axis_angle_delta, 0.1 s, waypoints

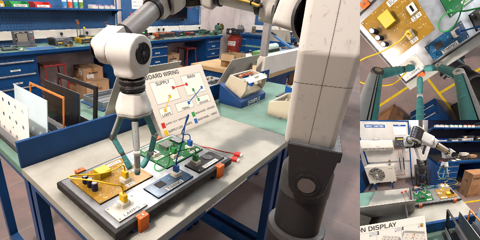R 395 61 999, -1 -2 -100, -99 -12 1, 25, tips 0 -20 199, 15 9 198, -17 10 199. Base. Camera 35 580 1377, 39 -84 -37, -90 -43 2

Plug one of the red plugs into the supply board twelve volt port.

position: -2.3 -3.7 5.6; rotation: -0.28 0.15 -0.95 10.0; gripper: 2.7; thumb: 0.0 0.0 0.0; index: 0.3 0.2 0.1; middle: 0.0 0.0 0.0
base: 0.1 0.0 0.0
